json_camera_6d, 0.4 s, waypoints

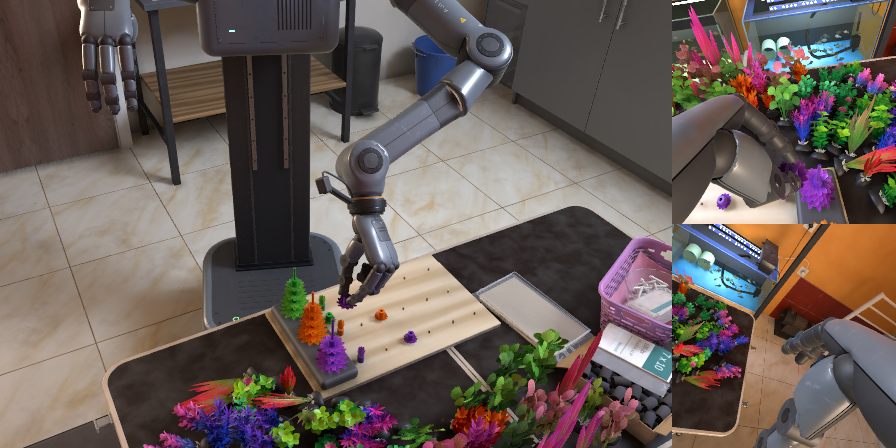R -303 -202 950, -3 80 60, 15 60 -79, 96, tips 17 -13 122, 29 106 123, 6 107 125, -18 107 121. L 25 117 1106, -43 83 35, -68 -55 48, 1, tips 16 -33 124, 24 -57 125, 6 -44 68, -13 -42 61. Camera 929, 3 -80 -60
{"right": {"position": [-0.303, -0.202, 0.950], "rotation": [0.988, -0.069, 0.139, 0.153, 0.595, -0.789], "gripper": 0.096, "thumb": [0.017, -0.013, 0.122], "index": [0.029, 0.106, 0.123], "middle": [0.006, 0.107, 0.125], "ring": [-0.018, 0.107, 0.121]}, "left": {"position": [0.025, 0.117, 1.106], "rotation": [-0.596, 0.032, -0.802, -0.679, -0.553, 0.483], "gripper": 0.001, "thumb": [0.016, -0.033, 0.124], "index": [0.024, -0.057, 0.125], "middle": [0.006, -0.044, 0.068], "ring": [-0.013, -0.042, 0.061]}}

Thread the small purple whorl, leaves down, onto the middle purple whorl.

{"right": {"position": [-0.303, -0.203, 0.950], "rotation": [0.988, -0.070, 0.140, 0.153, 0.595, -0.789], "gripper": 0.096, "thumb": [0.017, -0.013, 0.122], "index": [0.029, 0.106, 0.124], "middle": [0.006, 0.107, 0.125], "ring": [-0.018, 0.107, 0.121]}, "left": {"position": [0.003, 0.134, 1.087], "rotation": [-0.595, 0.029, -0.803, -0.680, -0.552, 0.483], "gripper": 0.000, "thumb": [0.018, -0.039, 0.123], "index": [0.024, -0.052, 0.123], "middle": [0.006, -0.044, 0.068], "ring": [-0.013, -0.042, 0.061]}}
